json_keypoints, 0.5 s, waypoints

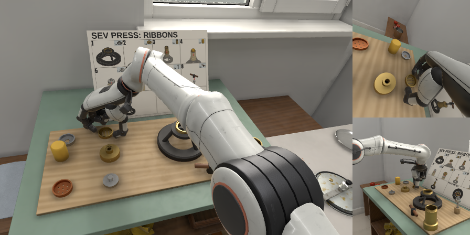R 888 83 16, -1 0 -100, 64 77 -1, 34, tips 22 28 162, 22 105 163, 9 62 105, -14 57 94, -31 56 84. Camera 343 163 559, 64 -40 -65, -46 -88 10
{"arm": {"points": [889.0, 83.3, 136.2, 870.5, 62.8, 16.3, 905.1, 104.1, 16.0], "thumb": [22.1, 28.0, 161.6], "index": [21.9, 104.8, 162.9], "middle": [9.0, 61.5, 105.1], "ring": [-13.8, 56.7, 94.2], "little": [-30.5, 55.7, 84.0]}}

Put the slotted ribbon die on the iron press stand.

{"arm": {"points": [889.3, 82.5, 127.3, 874.1, 65.9, 7.4, 902.1, 99.4, 7.2], "thumb": [23.8, 33.8, 154.4], "index": [24.4, 94.8, 156.2], "middle": [9.0, 61.5, 105.2], "ring": [-13.9, 56.7, 94.2], "little": [-30.2, 55.8, 84.1]}}
